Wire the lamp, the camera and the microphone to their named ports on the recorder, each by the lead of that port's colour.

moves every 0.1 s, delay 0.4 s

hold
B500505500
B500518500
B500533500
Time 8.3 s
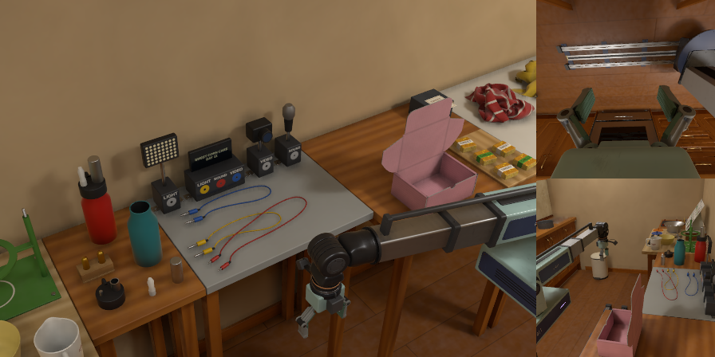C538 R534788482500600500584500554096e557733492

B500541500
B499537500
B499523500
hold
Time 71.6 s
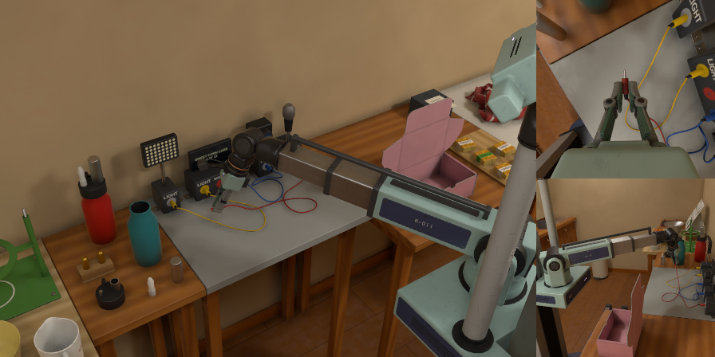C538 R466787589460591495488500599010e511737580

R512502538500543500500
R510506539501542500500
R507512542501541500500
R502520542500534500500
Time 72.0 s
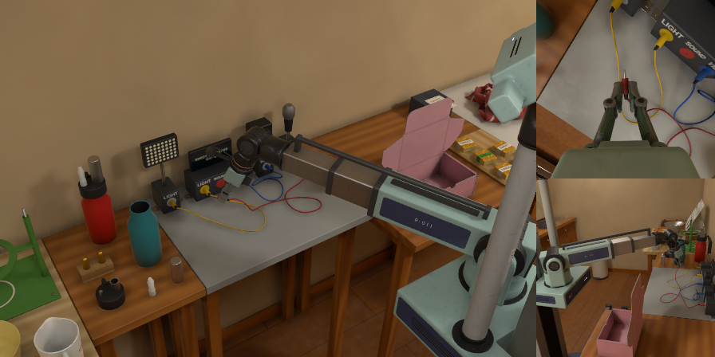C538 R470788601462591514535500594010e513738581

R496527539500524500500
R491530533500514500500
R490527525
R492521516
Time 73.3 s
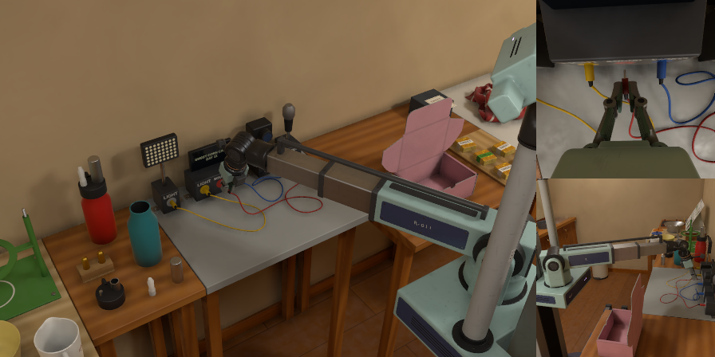C538 R469802626478591534584500555010e504750594

R499500503
R497500506
R496500508
R495500508
R494500509
R493500510
R492501511501500501500
R492501513
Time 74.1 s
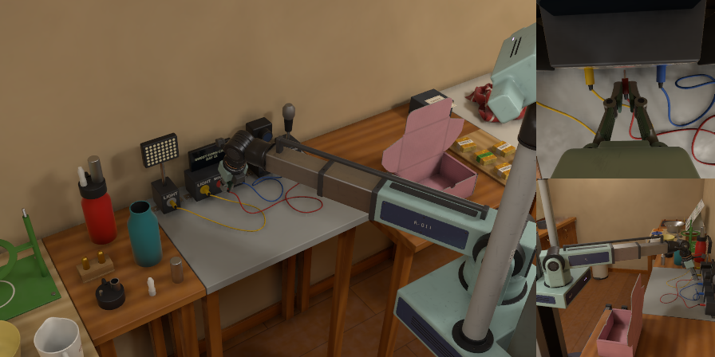C538 R469802628478591534584500555010e503750596

R492501512
R491501513
R492501512
hold
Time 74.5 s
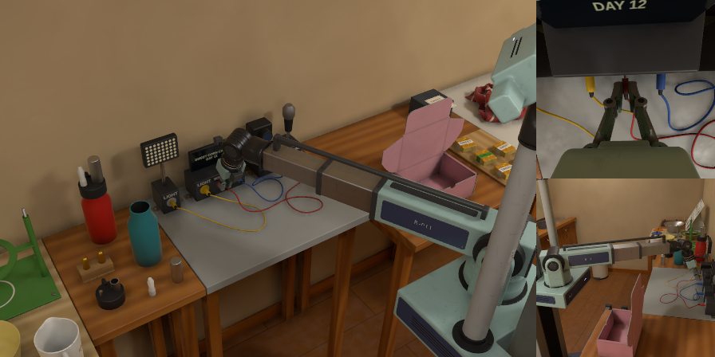C538 R467802630478592534584500555010e501750598

hold
R496500505
R499500500502500501500
R500500499
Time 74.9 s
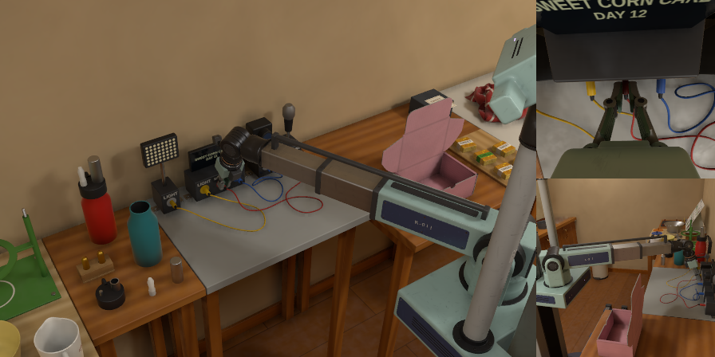C538 R466802631478592533584500555010e499750600

hold
hold
R501500500500500500532
hold
hold
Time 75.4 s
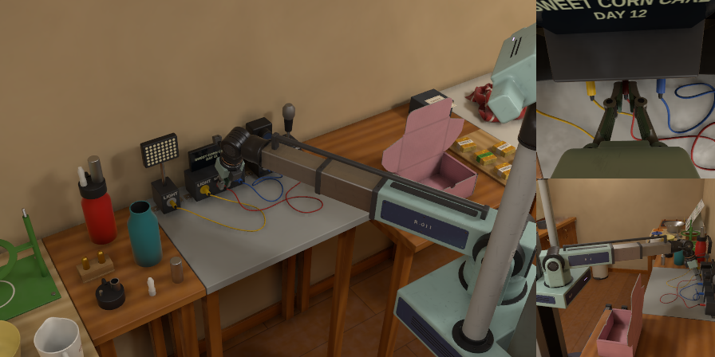C538 R466802631478592534584500555010e500749599

R500500500
hold
hold
R500499499
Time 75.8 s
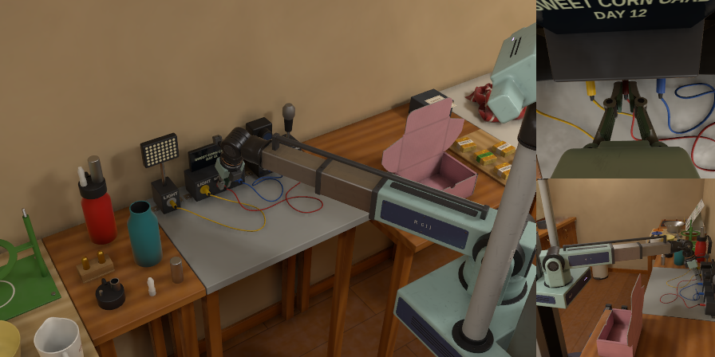C538 R466802631478591534584500555010e500750599

R503492495
R507483489
R514468479
R520455469
